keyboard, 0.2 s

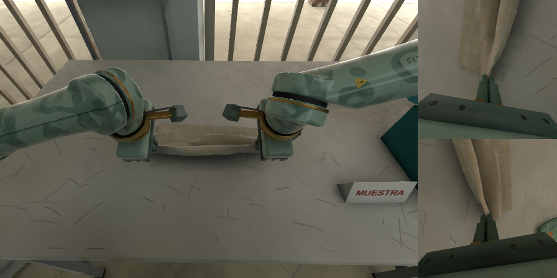R 122 363 288, 0 93 37, 0 -37 93, 2. L -133 363 285, 1 93 37, -1 37 -93, 2. Base. Head 0 50. Camera 415, 0 77 64, 100 0 0

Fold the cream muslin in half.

R> f8 s16 z2 L> f8 s16 k1 z3
